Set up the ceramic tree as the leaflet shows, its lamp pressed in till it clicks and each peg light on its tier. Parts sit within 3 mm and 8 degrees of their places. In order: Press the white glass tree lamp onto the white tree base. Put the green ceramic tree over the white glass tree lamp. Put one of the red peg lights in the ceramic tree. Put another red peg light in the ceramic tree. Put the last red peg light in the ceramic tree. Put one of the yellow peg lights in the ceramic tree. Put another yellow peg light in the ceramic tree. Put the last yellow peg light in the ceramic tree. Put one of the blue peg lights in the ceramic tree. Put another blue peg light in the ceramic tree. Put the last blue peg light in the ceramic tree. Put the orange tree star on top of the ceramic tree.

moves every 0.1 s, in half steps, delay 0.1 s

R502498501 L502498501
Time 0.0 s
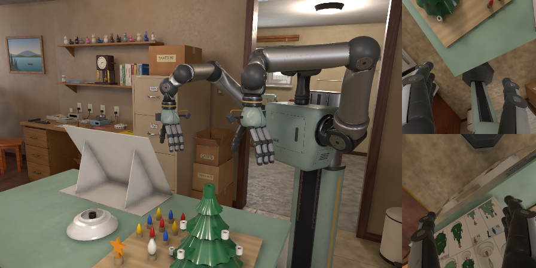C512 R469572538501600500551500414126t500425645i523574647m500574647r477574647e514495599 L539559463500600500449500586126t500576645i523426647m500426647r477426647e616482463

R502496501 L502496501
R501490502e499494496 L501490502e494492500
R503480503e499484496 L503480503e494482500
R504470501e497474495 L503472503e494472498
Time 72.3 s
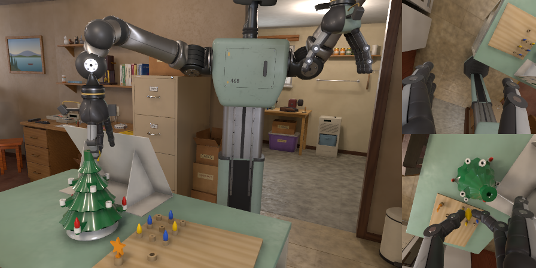C512 R425552440501600504492497600009t500485645i523589640m500511646r477584643e425462510 L589493441500600501400500510126t500576645i523426647m500426647r477426647e634416503

R422508497499464502500
R427538507499448502500r500498501
R435556511499442502500r500496502
R451560511499452502500
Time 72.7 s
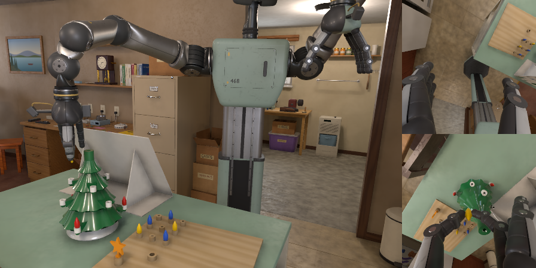C512 R410557440500600504463497593009t500485645i523589640m500511646r477583643e425464509 L589493441500600501400500510126t500576645i523426647m500426647r477426647e634416503

R469556508499466502500e496544491
R484550506499480502500e496544493
R492548506499488502500r500498501e498540493
R497546503499494502500e503538488
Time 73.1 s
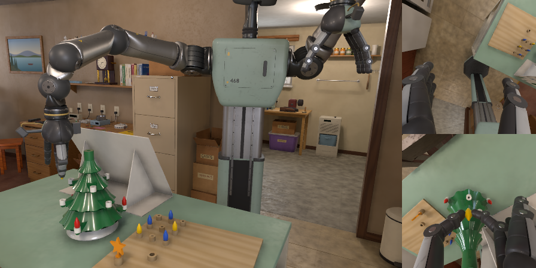C512 R403569441498600503443496582009t500485645i523589640m500511646r477580644e424472507 L589493441500600501400500510126t500576645i523426647m500426647r477426647e634416503

R499544504
R501538502498498499500
R501528502
R501514502499500502500
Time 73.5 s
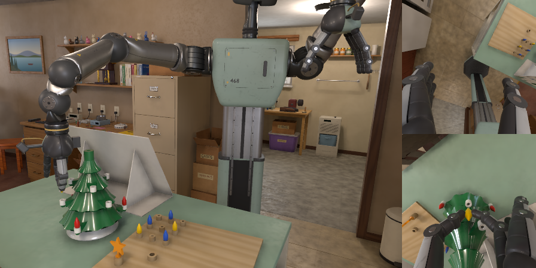C512 R402579441498600503441497580009t500485645i523589640m500511646r477579645e424478506 L589493441500600501400500510126t500576645i523426647m500426647r477426647e634416503

R503502503
hold
hold
hold
hold
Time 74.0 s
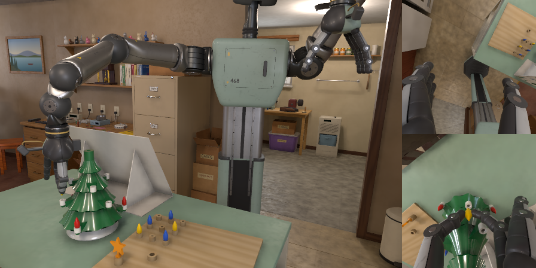C512 R402580441498600503441496581009t500485645i523589640m500511646r477579645e424479506 L589493441500600501400500510126t500576645i523426647m500426647r477426647e634416503

R503496503
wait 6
R503506505
R503516505
R503520505
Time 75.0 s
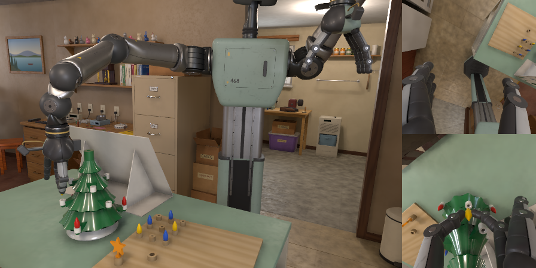C512 R403581441498600503441496581009t500485645i523589640m500511646r477579645e424479506 L589493441500600501400500510126t500576645i523426647m500426647r477426647e634416503

R503518503t500506498m500490497
R503516503t500502499m500497499e506526493
R503514503t500499500m500501500
hold
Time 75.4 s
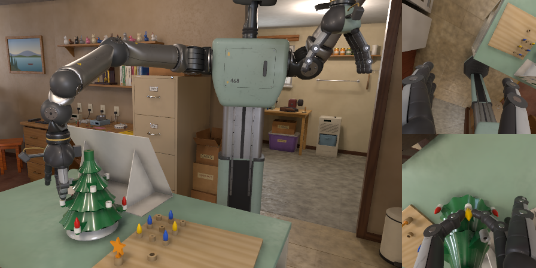C512 R403586442498600503441496581010t500484645i523589640m500512647r477579645e424484506 L589493441500600501400500510126t500576645i523426647m500426647r477426647e634416503

R501500502t500499500
Rt500499500m500500499
Rt500497500m500503500
Rt500492500i500505497m500509500r500508496
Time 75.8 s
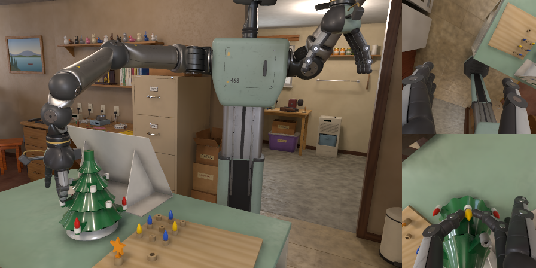C512 R402587442498600503441496581013t500483645i523589640m500513646r477579645e424484506 L589493441500600501400500510126t500576645i523426647m500426647r477426647e634416503

Rt500493500i500506496m500508500r500514492
Rt500496500i500511492m500505500r500514492
Rr500512492
R503488503i500507494r500509493
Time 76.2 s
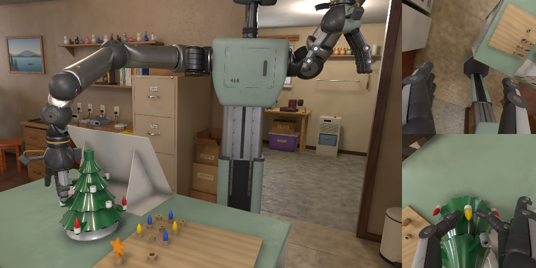C512 R402587442498600503441496581027t500477645i523596635m500521646r477593637e424484506 L589493441500600501400500510126t500576645i523426647m500426647r477426647e634416503

R503474503
R506448502r500504497
R510424503500502500500i500504496r500504497
R523406498500506500500
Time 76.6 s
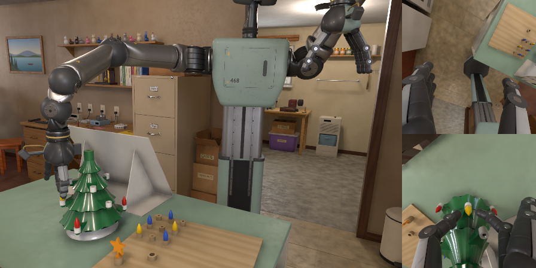C512 R403581441497600503441496581027t500477645i523598633m500521646r477598634e423481507 L589493441500600501400500510126t500576645i523426647m500426647r477426647e634416503

R539400494501510498500r500503497
R557400489501518498500i500506494r500503497e514450494
R575406486500524500500i500507494e525438484
R585428487502532501500r500504496e528450483
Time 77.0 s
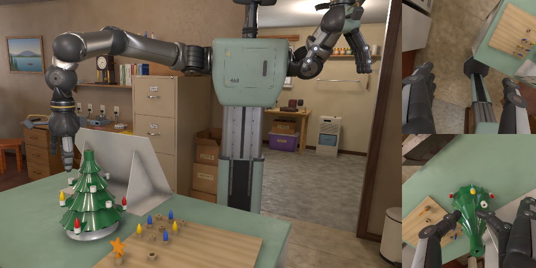C512 R410560440498600502448497585027t500477645i523598633m500521646r477600632e423471509 L589493442500600501400500510126t500576645i523426647m500426647r477426647e634416503

R588456490500540500500i500504496e523466484
R590502498501550498500i500501499r500503498e517488484
R595538504501560498500e511512482
R596562506500568500500r500503497e508532479
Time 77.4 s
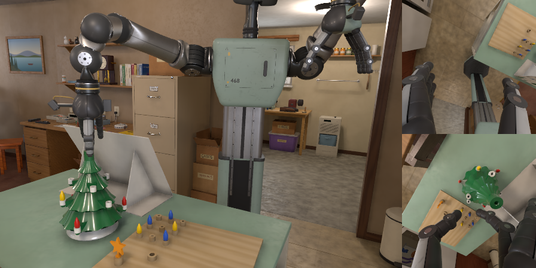C512 R432553437499600503482497598027t500477645i523603629m500521646r477601631e427463507 L589493441500600501400500510126t500576645i523426647m500426647r477426647e634416503

R600574507500574500500r500501499
R602576508499574498500r500501499
R602576508499572498500
R604576509499574498500
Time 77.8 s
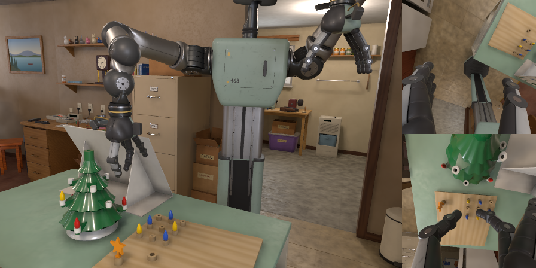C512 R450567438500600504529497596027t500477645i523603629m500521646r477602629e428471503 L589493441500600501400500510126t500576645i523426647m500426647r477426647e634416503

R602576508498574499500
R593572508500570500500
R587566508499564498500e537544465
R571558508498552499500e532540474 Le495502496
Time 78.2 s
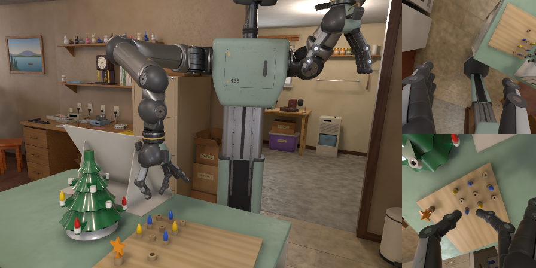C512 R472584440502600503575497567027t500477645i523603629m500521646r477603629e435483495 L589493441500600501400500510126t500576645i523426647m500426647r477426647e634416503

R550552506498538499500e529538477
R526542505500520500500e520532487
R508528500499508498500
R503522503
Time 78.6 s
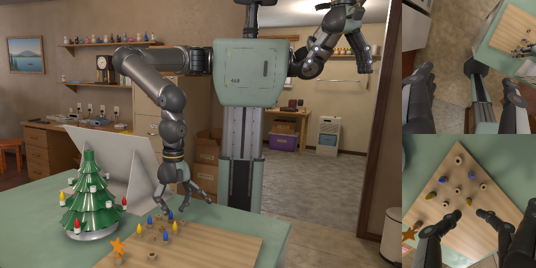C512 R484596441502600502591497542027t500477645i523603629m500521646r477603629e440490491 L589493441500600501400500510126t500576645i523426647m500426647r477426647e634416503

hold
hold
hold
hold
hold
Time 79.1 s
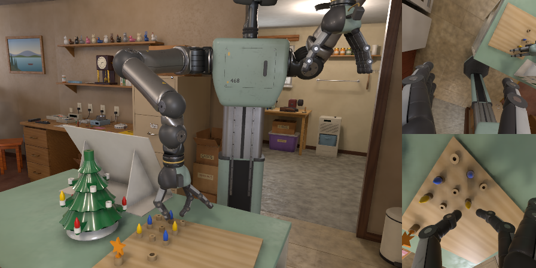C512 R484599441504600501591496541027t500477645i523603629m500521646r477603629e440492491 L589493441500600501400500510126t500576645i523426647m500426647r477426647e634416503

R497498503
hold
hold
hold
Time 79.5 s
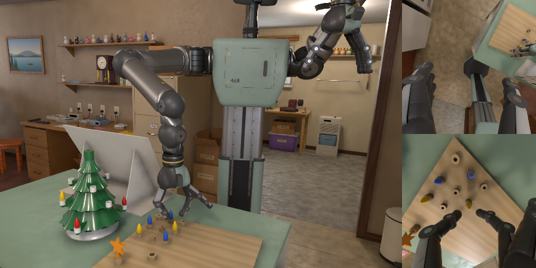C512 R484599441504600501591496541027t500477645i523603629m500521646r477603629e440492491 L589493441500600501400500510126t500576645i523426647m500426647r477426647e634416503

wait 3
R501510502t500503500m500498500
R501520502t500503499i500498501m500496499r500499501
R501530502t500501500i500499500m500499500r500500501
R501534502t500501500m500499500
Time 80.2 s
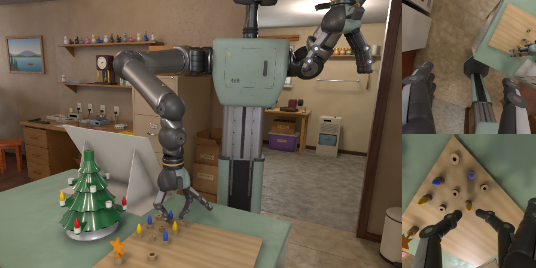C512 R484601441504600501591496541024t500478645i523602629m500520646r477603629e441494491 L589493441500600501400500510126t500576645i523426647m500426647r477426647e634416503

R501530502t500504499i500499502m500494498r500497502
R501520502499500502500t500502500i500501500m500498500r500499500
R501510502t500504501m500497501
Rt500503501m500498502r500504496
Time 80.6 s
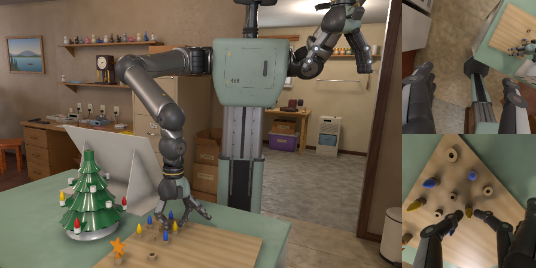C512 R484608441503600502591496541017t500480644i523602630m500516645r477598633e443497490 L589493441500600501400500510126t500576645i523426647m500426647r477426647e634416503

Rt500504501m500497501
Rt500505500m500495500
Rt500506500m500494500
R499496502t500502499m500498499
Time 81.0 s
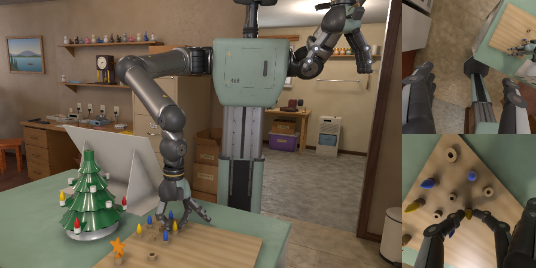C512 R484608441503600501591497541012t500484645i523602629m500514647r477598633e443498490 L589493441500600501400500510126t500576645i523426647m500426647r477426647e634416503

R499488502t500504498i500499501m500493497r500504497
R501478502t500507496i500496503m500488494r500501499
R501470502t500509496i500493506m500486494r500497503
R501462504i500494505r500493505
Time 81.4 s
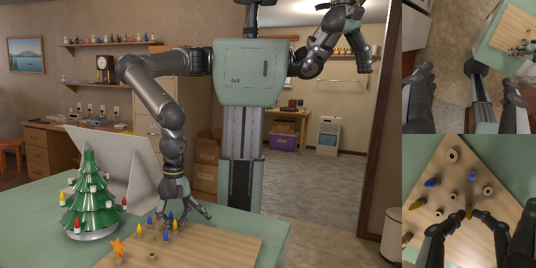C512 R484606441503600501591497541009t500485645i523601631m500513647r477599632e442496491 L589493441500600501400500510126t500576645i523426647m500426647r477426647e634416503

R496444505i500494505r500494505
R488430507i500494505r500493505
R468418516500504500500i500494504r500493504e467454522
R448412529501506498500e452448538 Le493502496
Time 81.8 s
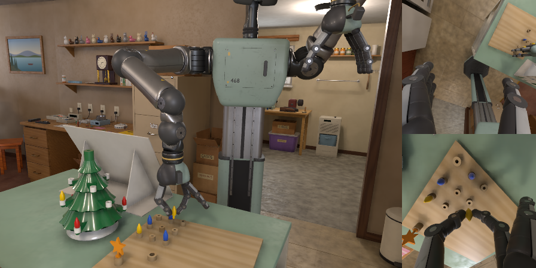C512 R483595441503600501591497541009t500486645i523594637m500512647r477593637e438491493 L589493441500600501400500510126t500576645i523426647m500426647r477426647e634416503

R427418538501506498500i500496502r500495503e448444552
R411422543502508501500i500495503r500493504e443444563 Le496502493
R405430548502508501500i500494503r500493504e445448570
R402434547500508500500i500494503r500496502e450456573
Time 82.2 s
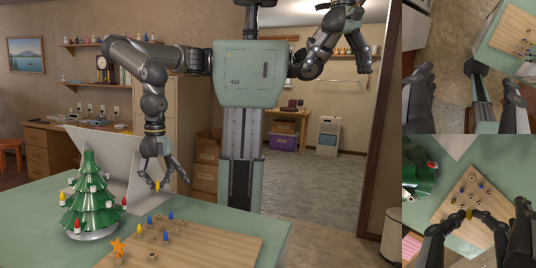C512 R468577448503600501593497536009t500486645i523587641m500512647r477585642e426478505 L589493442500600501400500510126t500576645i523426647m500426647r477426647e634416504

R398450552502510501500r500497501e453476578
R394460553502510501500i500496502
R394474553502510501500i500496502r500498501
R394488553502510501500
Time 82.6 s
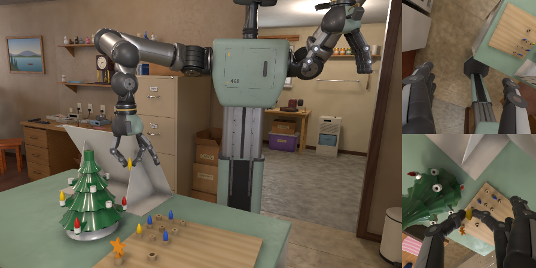C512 R445565459504600501595496530009t500486645i523582643m500512647r477579645e414472523 L589493441500600501400500510126t500576645i523426647m500426647r477426647e634416503

R410506545500508500500
R432522535499506502500
R459532522501504502500
R478538512501504502500
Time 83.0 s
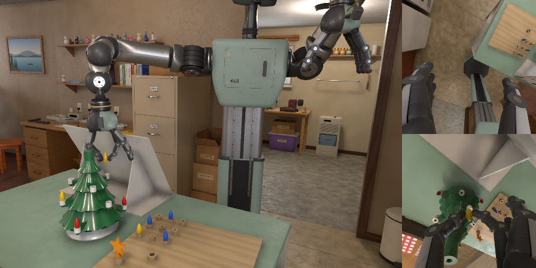C512 R424566469504600500597496524009t500486645i523579645m500512647r477578645e408477538 L588493442500600501400500510126t500576645i523426647m500426647r477426647e634416503

R490542507499502502500
R495544505
R499538504
R501528502
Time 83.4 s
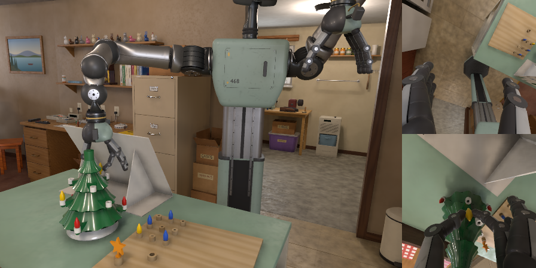C512 R420576470503600501597496522009t500486645i523579645m500512647r477578645e408480538 L589493441500600501400500510126t500576645i523426647m500426647r477426647e634416503

R501514502
R501502502
hold
hold
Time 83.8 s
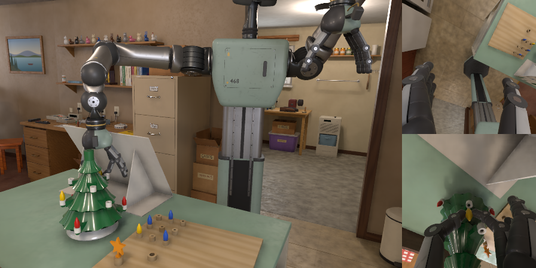C512 R420580470503600501597497522009t500486645i523579645m500512647r477578645e408481538 L589493441500600501400500510126t500576645i523426647m500426647r477426647e634416503

hold
hold
R504498501
hold
R504496501
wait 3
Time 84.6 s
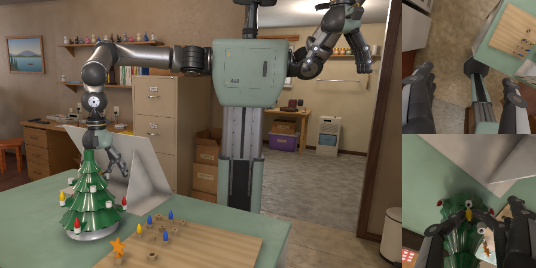C512 R420580470503600501597497522009t500486645i523579645m500512647r477578645e408481538 L589493441500600501400500510126t500576645i523426647m500426647r477426647e634416503

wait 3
R503508503501500496500
R503518503502500494500
R501522502
R501522502t500506498i500499500m500489496
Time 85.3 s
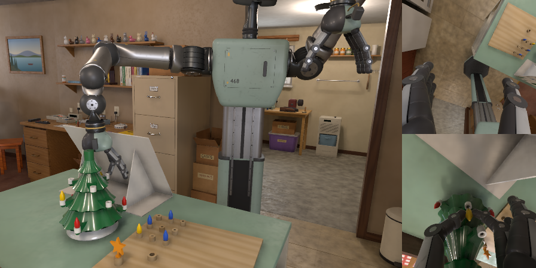C512 R421583470506600502597494522009t500486645i523579645m500512647r477578645e408482537 L589493441500600501400500510126t500576645i523426647m500426647r477426647e634416503

R502518501500500500500t500502500m500496499
R504514501t500499500i500501500m500501500
R503508503i500501500
Rt500499500m500501500
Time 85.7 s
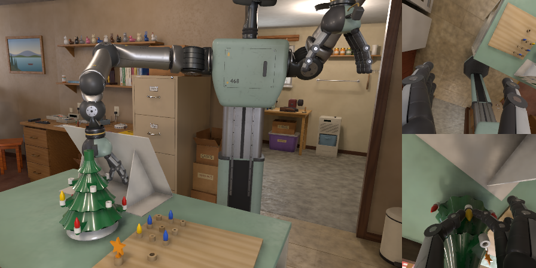C512 R421587470506600502597494522011t500485645i523579645m500514647r477578645e408483535 L589493441500600501400500510126t500576645i523426647m500426647r477426647e634416503

hold
Rt500497500m500503500
Rt500492499i500508496m500508499r500508496
Rt500492500i500514492r500514492
Rt500495500i500514492m500505500r500517489
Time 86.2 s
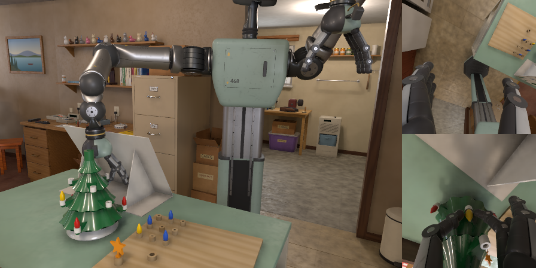C512 R421587470506600502597494522020t500480645i523583643m500519646r477582643e408483536 L589493441500600501400500510126t500576645i523426647m500426647r477426647e634416503

R504494501i500512492r500515489
R504486501i500509493r500511492
R502472501500502500500r500507495
R506452500500506500500i500504497r500504497
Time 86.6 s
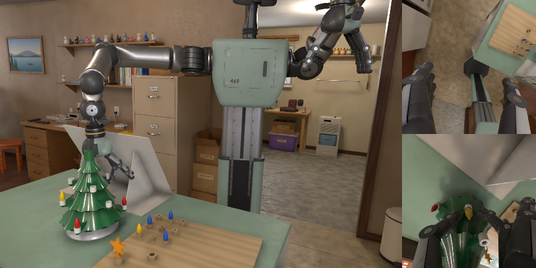C512 R421585470506600502597494522027t500477645i523597634m500522647r477601631e408482536 L589493441500600501400500510126t500576645i523426647m500426647r477426647e634416503

R512434495500512500500i500507494e502476499
R524424482500526500500i500504497
R537424471500542500500i500503497
R545438467502552501500
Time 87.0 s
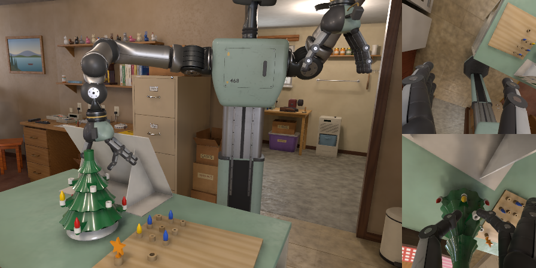C512 R424571467506600500600494507027t500477645i523601630m500522647r477602629e408479537 L589493442500600501400500510126t500576645i523426647m500426647r477426647e634416503

R550458462502558501500e518468457
R551490458499562502500
R554522455499566502500
R559552452500574500500
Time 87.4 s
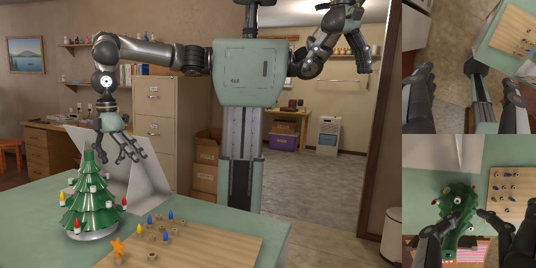C512 R436567457505600498590495456027t500477645i523602629m500522647r477602629e413474526 L589493441500600501400500510126t500576645i523426647m500426647r477426647e634416503

R565568446500580500500
R568574444500582500500
R565572446499582502500e551538421
R560564450498574501500e551536431
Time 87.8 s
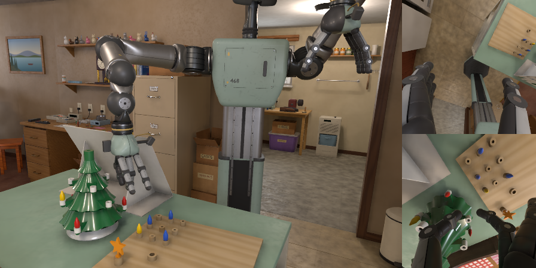C512 R448581446503600498555497417027t500477645i523603629m500522647r477602629e419479513 L589493441500600501400500510126t500576645i523426647m500426647r477426647e634416503

R554558457498564501500e550540439
R539550472498548499500e540536455
R523542484498528499500
R510534493498514499500
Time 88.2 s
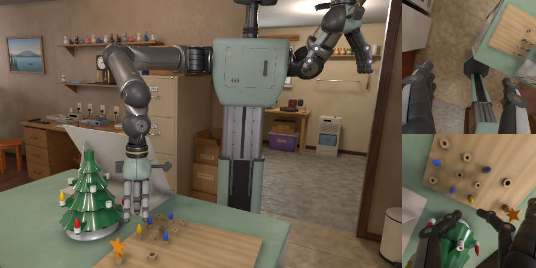C512 R459595437500600497513497401027t500477645i523603629m500522647r477602629e430489499 L589493441500600501400500510126t500576645i523426647m500426647r477426647e634416503

R504526499
R501514502
hold
hold
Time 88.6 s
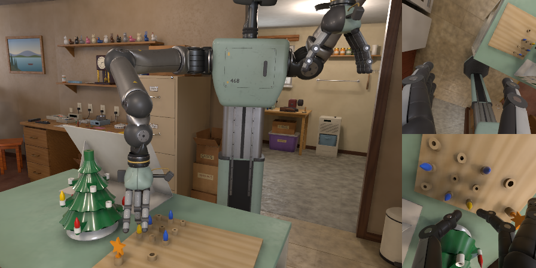C512 R459599437501600496511496401027t500477645i523603629m500522647r477602629e431491499 L589493441500600501400500510126t500576645i523426647m500426647r477426647e634416503

hold
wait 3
R500508500t500502500m500497500
R501518498t500503499i500499501m500495498
R502528501t500501500i500501500m500499500
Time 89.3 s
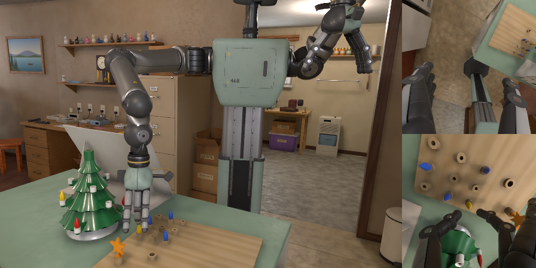C512 R459600436501600496511496401027t500477645i523603629m500522647r477602629e431491499 L589493441500600501400500510126t500576645i523426647m500426647r477426647e634416503

R501534502t500501500i500500501m500498500
R501530502t500504499i500497503m500494499r500499501
R501520502t500502500i500499500m500498500r500500499
R501508502t500504501i500501499m500496501
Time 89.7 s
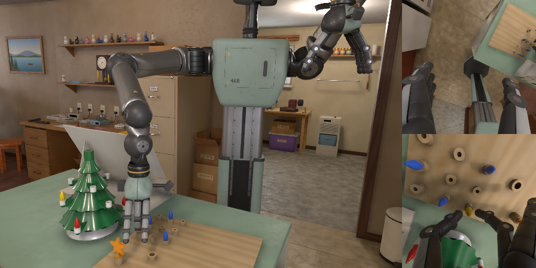C512 R459606436501600496511496401021t500479644i523602630m500518646r477602630e433495497 L589493441500600501400500510126t500576645i523426647m500426647r477426647e634416503

Rt500503501m500497501r500501499
R501498502t500504500m500496500
Rt500505500m500495500
Rt500505500m500495500
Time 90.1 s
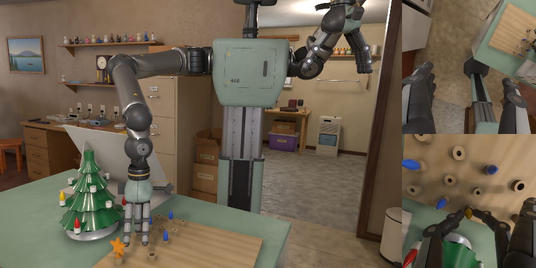C512 R459608436501600496511496401012t500484645i523600631m500513647r477600631e434496497 L589493441500600501400500510126t500576645i523426647m500426647r477426647e634416503

Rt500502499m500497499
R501494502t500504498i500500499m500492496r500500499
R501486502t500507496i500497503m500488494r500497503
R501474502t500508496i500494505m500487494r500494505
R501468502t500509497i500494505r500493505
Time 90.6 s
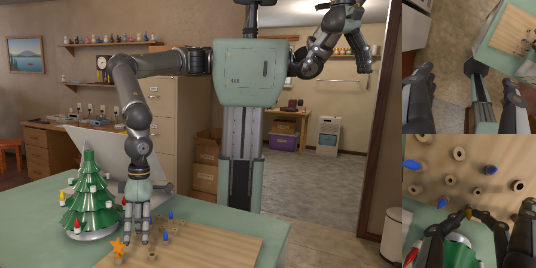C512 R459607436501600496511496401009t500485645i523598633m500512646r477598633e433496497 L589493441500600501400500510126t500576645i523426647m500426647r477426647e634416503

R499460502500502500500i500494505r500493505
R495450505502506501500i500495504e496474501
R482438505502518501500r500494504e490468506
R465432507500532500500e481466517
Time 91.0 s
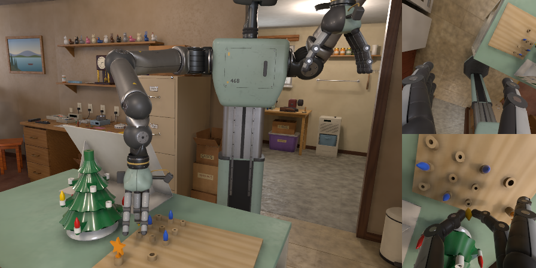C512 R459598436500600496509496400009t500485645i523591639m500512646r477591638e431491499 L589493441500600501400500510126t500576645i523426647m500426647r477426647e634416503

R450428509500544500500
R443428511500552500500
R445436509500550500500i500499501r500498501
R454450508500540500500e490472514
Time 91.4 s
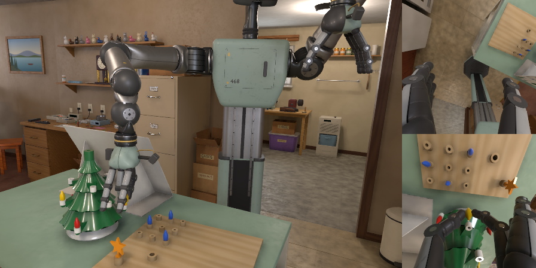C512 R448583437499600496477496403009t500485645i523590640m500512646r477586641e425484505 L589493441500600501400500510126t500576645i523426647m500426647r477426647e634416503

R462472510500526500500e493474510
R465496515500512500500r500498501
R470514517502504501500
R485522510
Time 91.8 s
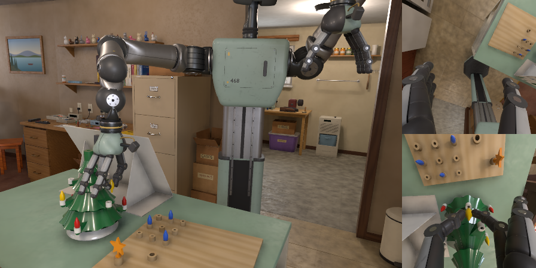C512 R439577439499600497457496410009t500485645i523588641m500512646r477584642e422480510 L589493441500600501400500510126t500576645i523426647m500426647r477426647e634416503

R496518505
Rr500498501
hold
hold
